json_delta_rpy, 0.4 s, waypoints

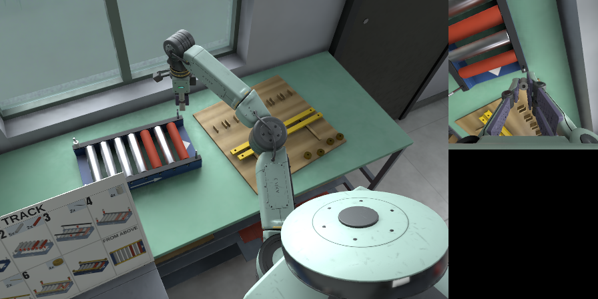R 835 -172 125, 0 0 -100, 79 -62 0, 13. Base. Camera 132 344 1083, 40 -42 -81, -67 -74 5

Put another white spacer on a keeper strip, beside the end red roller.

{"arm": {"position": {"x": 3.7, "y": 4.6, "z": -1.9}, "rotation": {"roll": 0.0, "pitch": -0.1, "yaw": 0.0}, "grip": 0.06}}
